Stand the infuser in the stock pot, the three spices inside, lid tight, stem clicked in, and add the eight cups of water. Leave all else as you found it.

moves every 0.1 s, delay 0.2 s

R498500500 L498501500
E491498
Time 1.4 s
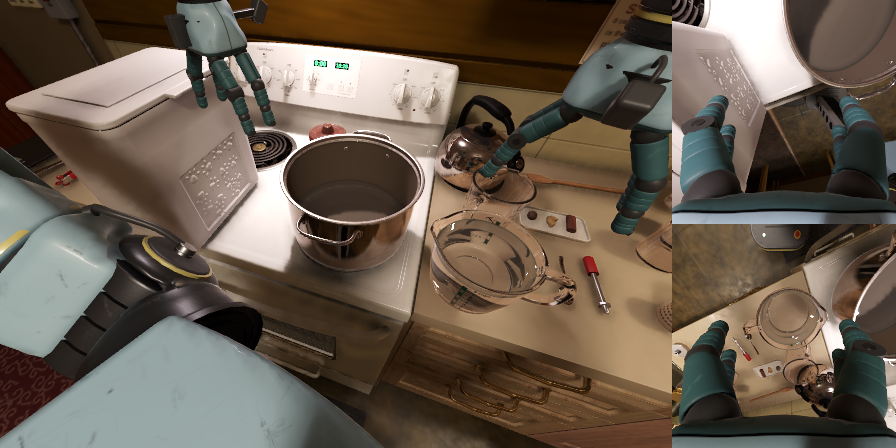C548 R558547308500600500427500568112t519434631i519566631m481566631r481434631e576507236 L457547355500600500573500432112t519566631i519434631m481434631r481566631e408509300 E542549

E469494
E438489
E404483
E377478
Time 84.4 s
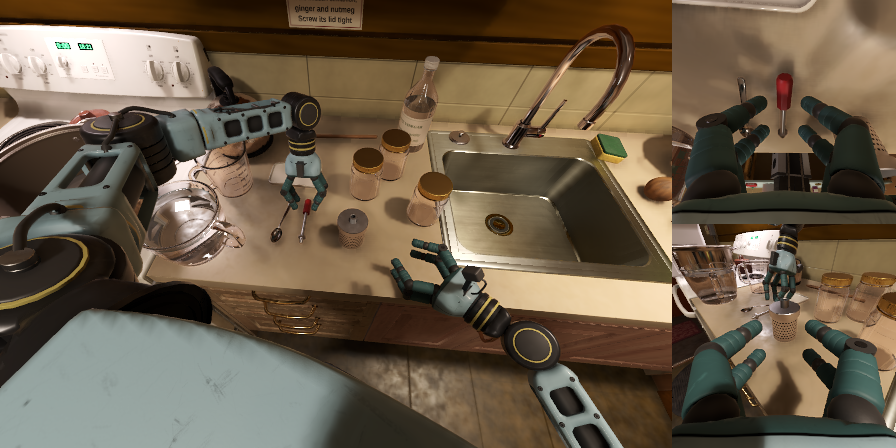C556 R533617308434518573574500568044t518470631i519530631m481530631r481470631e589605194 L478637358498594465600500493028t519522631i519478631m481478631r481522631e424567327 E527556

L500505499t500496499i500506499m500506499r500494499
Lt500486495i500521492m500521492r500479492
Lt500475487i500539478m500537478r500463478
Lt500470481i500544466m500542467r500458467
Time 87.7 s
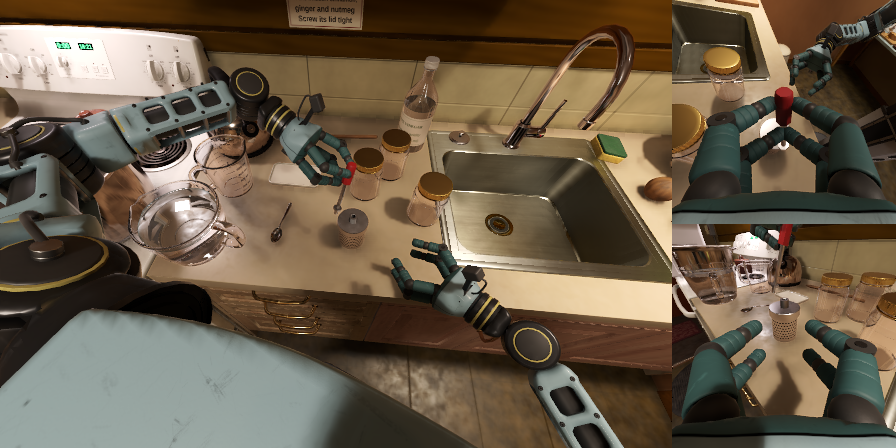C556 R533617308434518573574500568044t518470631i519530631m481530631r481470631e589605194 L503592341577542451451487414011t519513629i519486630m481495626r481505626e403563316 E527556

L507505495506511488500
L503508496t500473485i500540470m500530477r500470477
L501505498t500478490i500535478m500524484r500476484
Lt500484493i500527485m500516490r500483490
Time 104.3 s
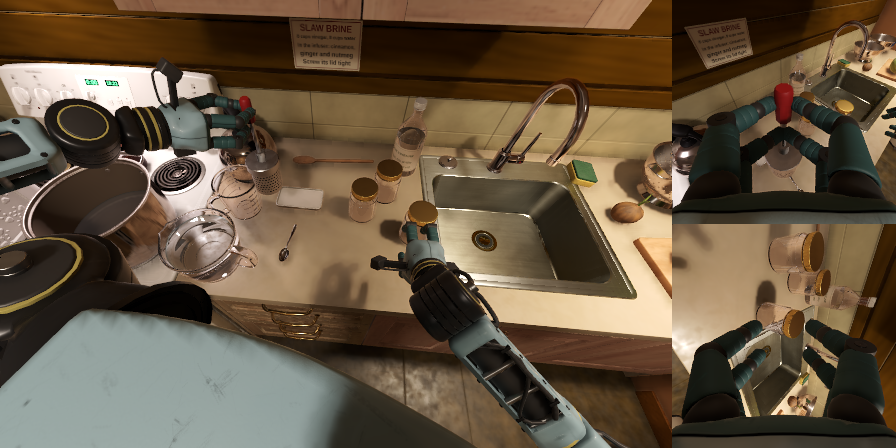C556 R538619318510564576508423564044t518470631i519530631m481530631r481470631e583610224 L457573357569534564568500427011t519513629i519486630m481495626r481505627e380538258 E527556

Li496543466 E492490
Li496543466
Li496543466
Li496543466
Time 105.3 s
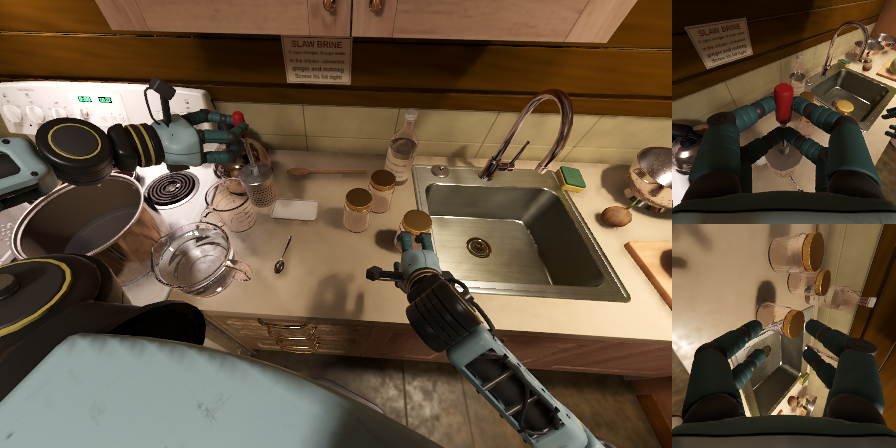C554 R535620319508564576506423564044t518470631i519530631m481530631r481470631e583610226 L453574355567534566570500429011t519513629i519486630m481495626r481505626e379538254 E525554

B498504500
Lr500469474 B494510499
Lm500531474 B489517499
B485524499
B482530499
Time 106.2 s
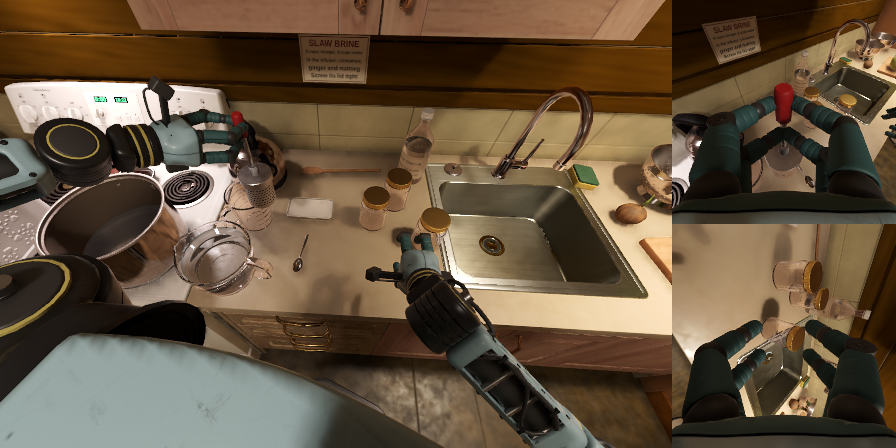C554 R535620319508564576506423564044t518470631i519530631m481530631r481470631e582610226 L453574355567534566570500429011t519513629i519486630m481495626r481505626e379538254 E525554

Li495543466 B467554497
Li495543466 B466557497
Li495543465r500468473 B464559497
Li495543465 B463560496
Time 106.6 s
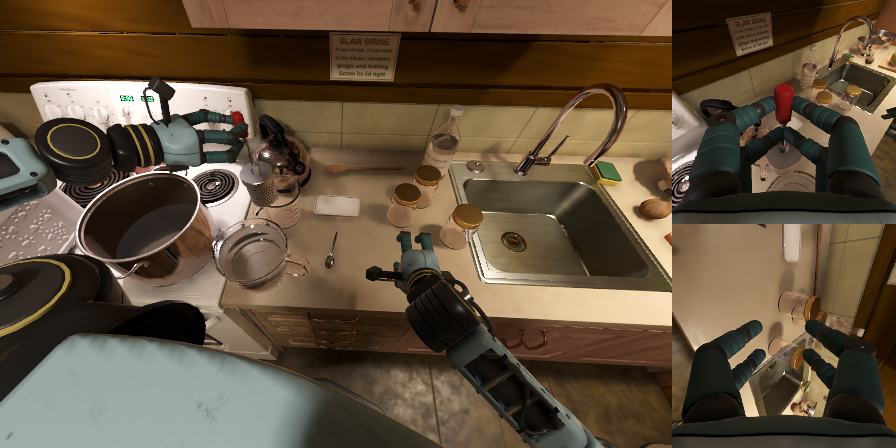C554 R535620319508564576506423564044t518470631i519530631m481530631r481470631e578610226 L453574355567534566570500429011t519513629i519486630m481495626r481505626e375538253 E525554

Li495543466 B463561496
Li495543466 B463562496
Li495543466 B463561497
Lt501472483i495543465 B464559497
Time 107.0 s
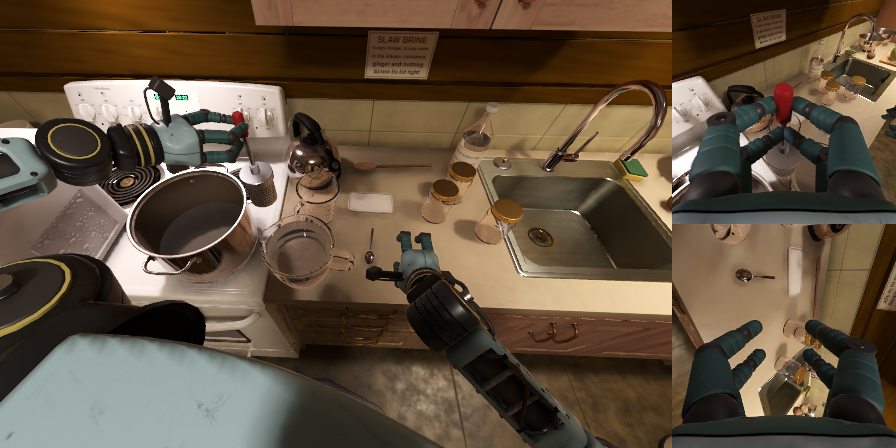C554 R535620319508564576506423564044t518470631i519530631m481530631r481470631e579610226 L453574355567534566570500429011t519513629i519486630m481495626r481505626e375538254 E525554

Li495543465 B466556497
Li495543466 B468554497
L493502503500499499500i495543466 B470550497
Lt499472483i495543465 B473545498
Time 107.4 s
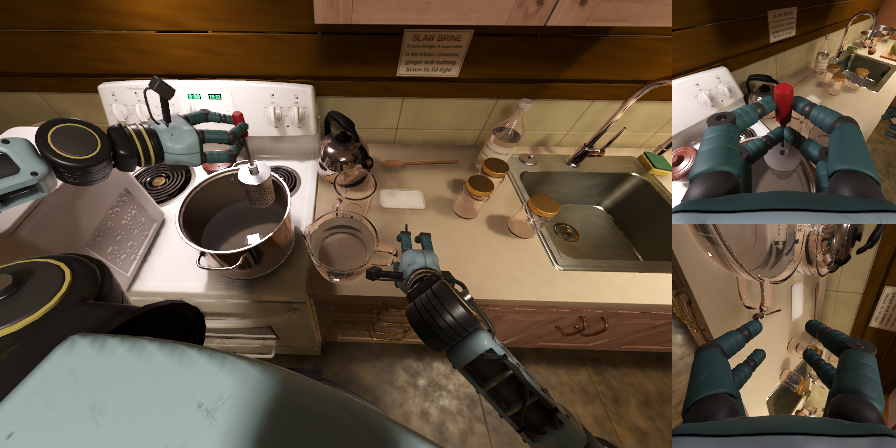C553 R533620320507564577507423563044t518470631i519530631m481530631r481470631e578611229 L452573356567535566570501429011t521513629i519486630m481495626r481505626e375539257 E525554

Li495543465 B476540498
Li495543465 B479534498
Li495543465 B482528498
Li495543465 B486521499
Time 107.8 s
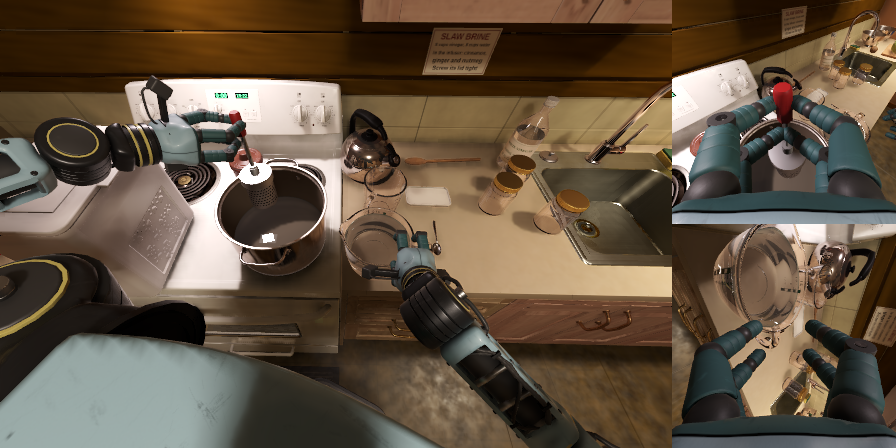C554 R534620320508564576506423564044t518470631i519530631m481530631r481470631e581611228 L452574356567534566571500429011t520513629i519486630m481495626r481505626e378539255 E525554

Li495543465 B491515499
Li495543465 B495508499
Li495543465
Li495543465
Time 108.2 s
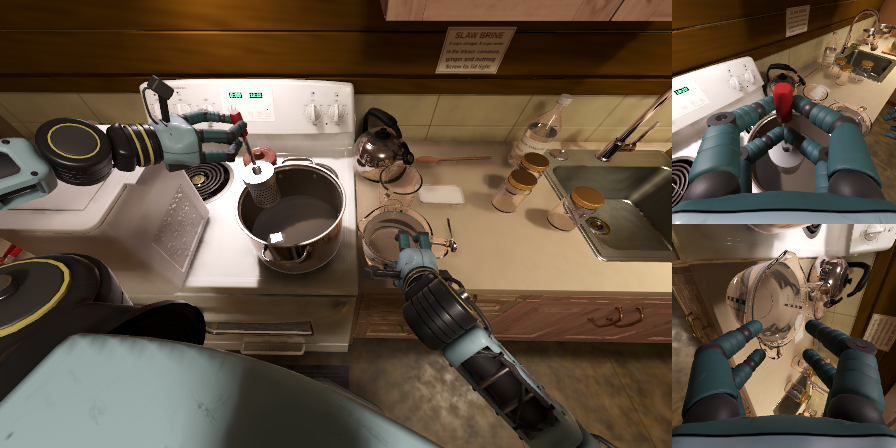C554 R534620320508564577506423564044t518470631i519530631m481530631r481470631e580611229 L452573356567534566571500429011t520513629i519486630m481495626r481505626e377539256 E525554

Li495543465
Li495543465
Li495543465
Li495543465
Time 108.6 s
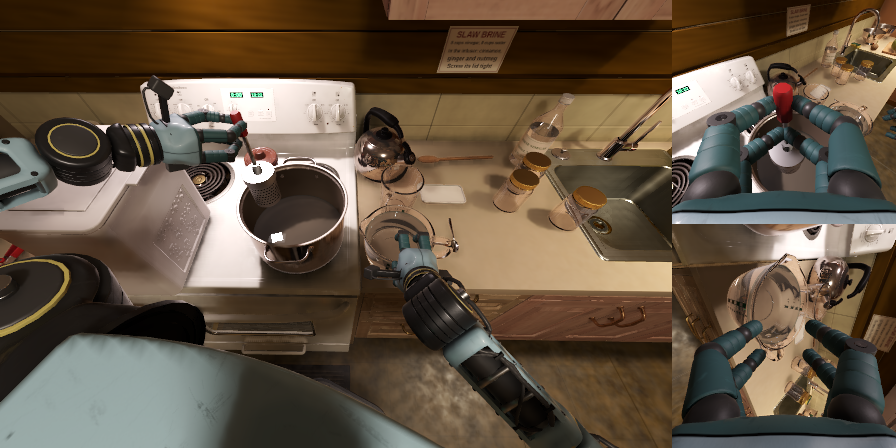C554 R534620320508564576506423564044t518470631i519530631m481530631r481470631e579611228 L452573356566534566571501429011t520513629i519486630m481495626r481505626e376539255 E525554

Li495543465
Li495543465
Li495543465
Li495543465
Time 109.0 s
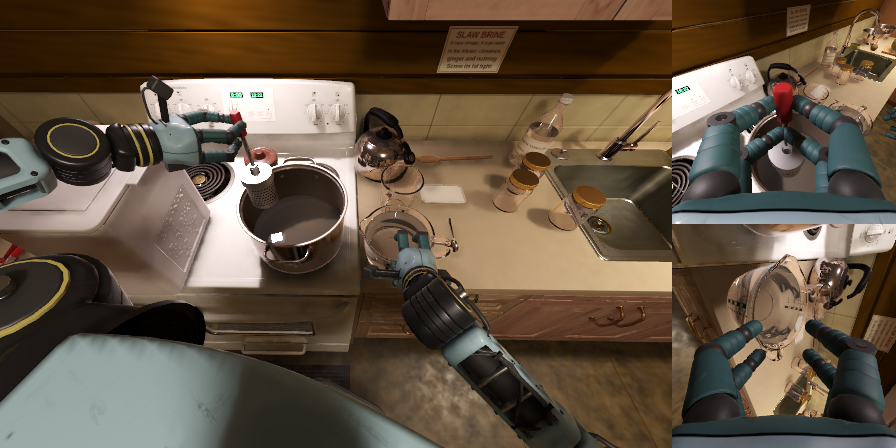C554 R534620320508564576506423564044t518470631i519530631m481530631r481470631e580611228 L452573356567534566571500429011t520513629i519486630m481495626r481505626e377539255 E525554

L497501499i495543465
Li495543465
Li495543465
Li495543465
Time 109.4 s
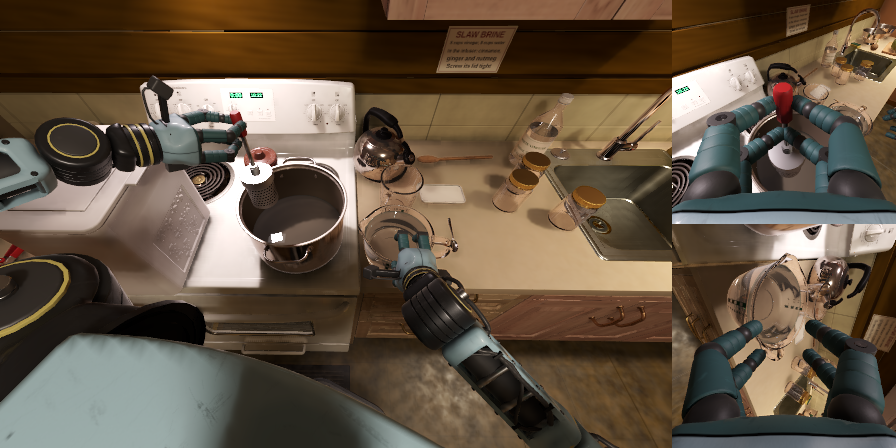C554 R533620320508564576506423564044t518470631i519530631m481530631r481470631e579611229 L452573356567534566571500429011t520513629i519486630m481495626r481505626e377539255 E525554

Li495543465
Li496543465
Li496543465
Li496543465
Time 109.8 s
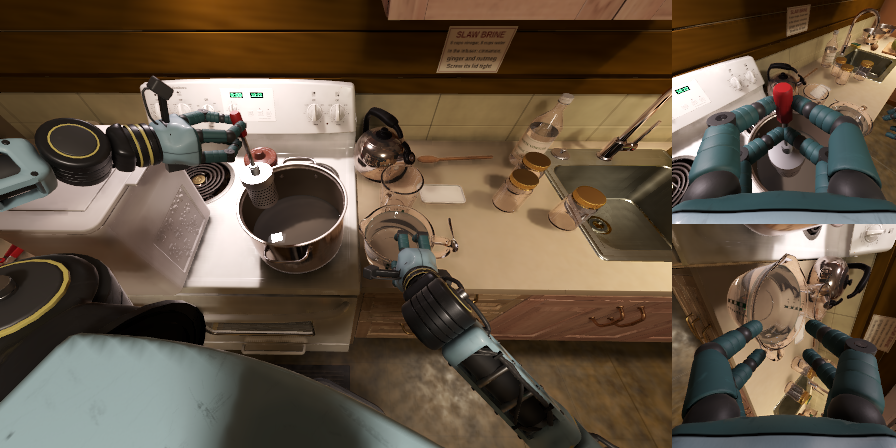C554 R534620320508564576506423564044t518470631i519530631m481530631r481470631e579611228 L452573356567534566571500429011t520513629i519486630m481495626r481505626e377539255 E525554

Li496543465
Li496543465
Li496543465
L498502499i496543465
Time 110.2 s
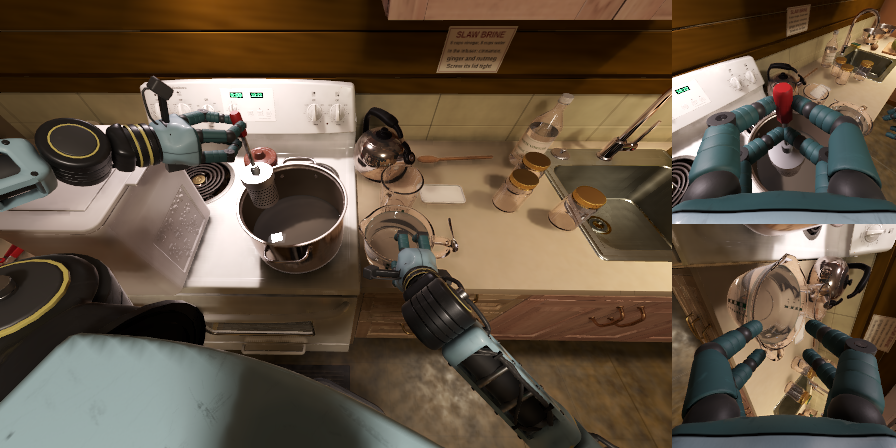C554 R534620320508564576506423564044t518470631i519530631m481530631r481470631e579611228 L452573356567534566571500429011t520513629i519486630m481495626r481505626e377539255 E525554

L501512502500497500500i496543465
L505525505500495500500t499472483i496543465
L510540508500492500500i496543465
L512552510500490500500i496543465e503487550
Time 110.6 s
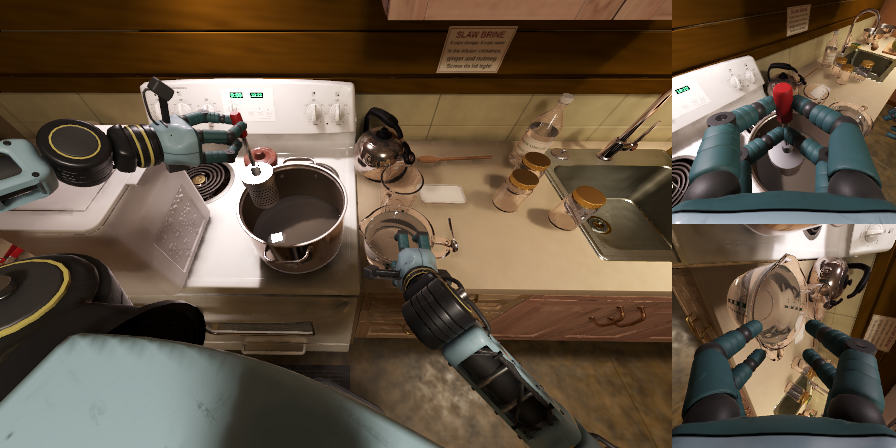C554 R534620320508564577506423564044t518470631i519530631m481530631r481470631e579611229 L452575357565534567572500430011t520513629i519486630m481495626r481505626e377539258 E525554

L511559508500490500500i496543465e504495555
L507563506500491499500i496543465e504508553
L503563502i496543465e504519545
L499562500500497500500i496543465e505526538
